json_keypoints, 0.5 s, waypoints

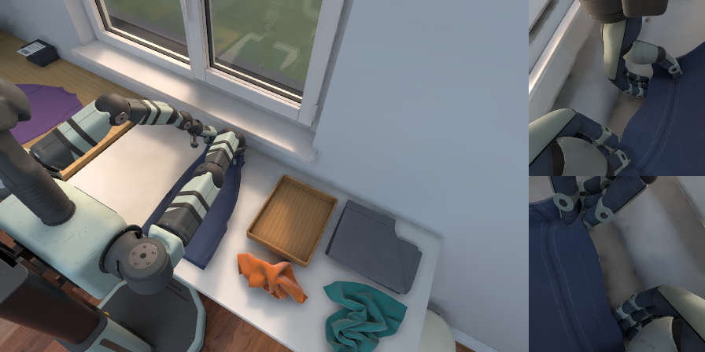R 671 -58 16, -15 -5 -99, 91 38 -16, 41, tips 12 12 105, 17 66 105, 3 66 105, -11 67 102. L 647 54 58, 0 4 -100, -88 47 2, 0, tips 16 -45 101, 18 -50 107, 3 -39 103, -11 -39 102. Base. Camera -33 -523 1028, 55 25 -80, 49 -87 7
{"right": {"points": [689.2, -52.2, 134.1, 643.4, -69.8, 20.4, 699.1, -46.3, 10.8], "thumb": [12.1, 11.9, 104.6], "index": [17.4, 65.5, 104.8], "middle": [3.4, 65.8, 104.8], "ring": [-10.9, 67.1, 102.5]}, "left": {"points": [647.2, 49.2, 177.7, 638.6, 58.9, 58.0, 656.3, 49.5, 57.6], "thumb": [15.8, -45.1, 100.5], "index": [18.4, -50.0, 106.7], "middle": [3.2, -39.4, 102.6], "ring": [-11.0, -38.9, 102.5]}, "base": [0.0, 0.0, 0.000]}

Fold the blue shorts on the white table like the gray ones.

{"right": {"points": [684.8, -53.3, 125.3, 645.0, -68.1, 11.2, 682.0, -52.5, 3.6], "thumb": [14.2, 32.0, 100.6], "index": [17.4, 55.6, 103.8], "middle": [3.4, 60.9, 103.8], "ring": [-10.9, 61.1, 102.5]}, "left": {"points": [648.2, 49.0, 177.3, 639.4, 58.8, 57.6, 657.4, 49.3, 57.2], "thumb": [19.7, -74.2, 77.5], "index": [15.5, -19.1, 90.6], "middle": [4.0, -33.4, 98.5], "ring": [-10.9, -39.2, 102.4]}}
